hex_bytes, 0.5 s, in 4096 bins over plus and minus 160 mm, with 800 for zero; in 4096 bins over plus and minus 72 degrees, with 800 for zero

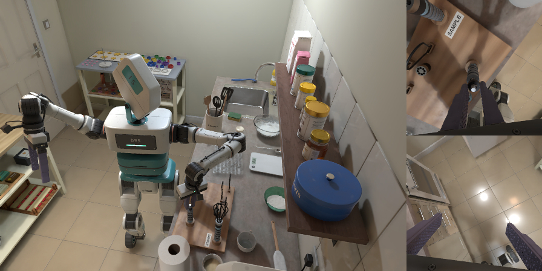R -598 784 747, -1 94 -34, -68 25 69, 128. L -23 1037 810, -7 99 14, -87 0 -49, 22. Base. Camera 1193, 2 61 79, 100 -4 0

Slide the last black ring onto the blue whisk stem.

8008008008008008000008197FD8987F6806802DD5800800800
